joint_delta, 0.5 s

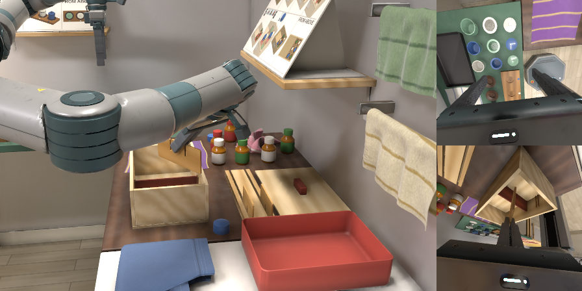R joints 83 43 -82 88 -51 84 -81, 570 -145 164, -39 60 -71, -83 -55 -1, 3. L joints 6 100 16 125 111 -102 38, 371 481 272, 0 0 -100, 0 -100 0, 128. Torso joints 633. Base. Camera 476 -1122 532, 18 92 -35, 98 -19 0

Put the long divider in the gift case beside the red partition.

R520432478423514653334497 L500505503497506500498500 T495 B500500500
